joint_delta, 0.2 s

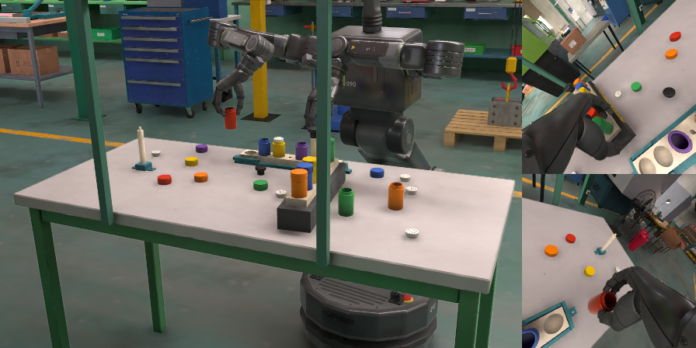R joints 122 62 -107 130 67 -101 110, 424 -303 154, 0 0 -100, 69 -72 1, 31, tips 15 22 124, 24 69 125, 6 69 125, -10 42 56, -22 41 51. L joints 108 27 -90 120 65 -92 94, 447 40 162, 0 0 -100, -100 -3 0, 51, tips 15 -14 124, 24 -80 126, 7 -80 125, -10 -40 66, -22 -39 60. Torso joints 220. Base. Camera 1934 920 632, -76 -56 -34, -58 81 -3

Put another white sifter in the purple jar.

R509437523520537498522485t502518496i499492498m500490497r500500500l501499501 L498582504484498537410501t500500500i500500500m500500500r500500500l501500499 T498 B500500500
